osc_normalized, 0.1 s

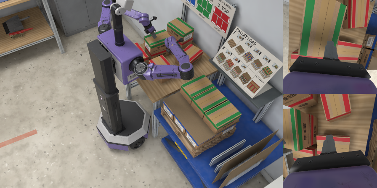R 460 -104 234, 38 25 -89, 10 -97 -23, 0. L 458 131 233, 36 -24 -90, -9 -97 22, 0. Base. Camera -598 -1204 1705, 34 50 -80, 82 -58 -2

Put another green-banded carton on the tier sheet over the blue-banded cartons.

[0.134, 0.052, 0.000, -0.001, -0.053, 0.005, 1.00, 0.129, 0.063, 0.003, -0.002, -0.028, 0.005, 0.99, 0.000, 0.000, 0.000]
